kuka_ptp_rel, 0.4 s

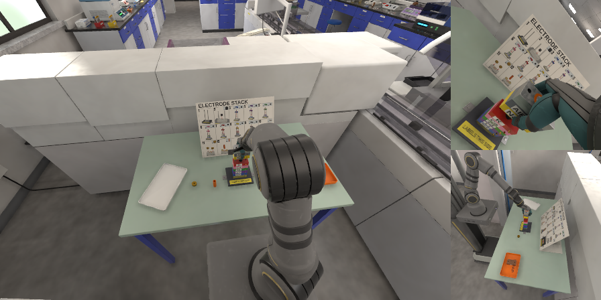R joints -33 17 -36 120 42 13 -36, 507 9 179, -1 0 -100, 100 -2 -1, 30, tips 12 17 105, 20 59 105, 6 60 105. Torso joints 591. Base. Head -8 48. Camera 18 148 762, 66 -9 -74, -14 -99 0

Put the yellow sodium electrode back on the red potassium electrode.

PTP_REL {A1 3.81, A2 0.95, A3 4.14, A4 0.29, A5 3.33, A6 -1.68, A7 -3.53}
GRIP(14.9)
